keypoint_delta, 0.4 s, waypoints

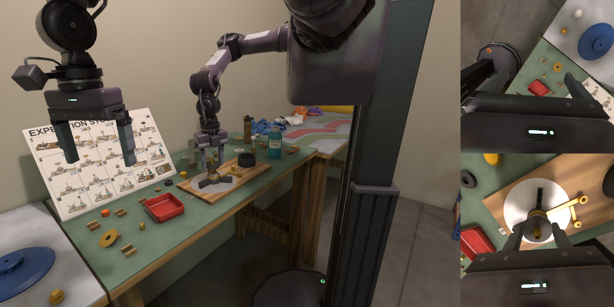R -77 345 789, 0 100 0, 88 0 47, 57. L -242 153 395, 0 100 0, -98 0 20, 110. Base. Camera 434, -1 36 93, 100 4 0

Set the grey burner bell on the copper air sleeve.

R500500501490499492511500504 L500500500 B500500500
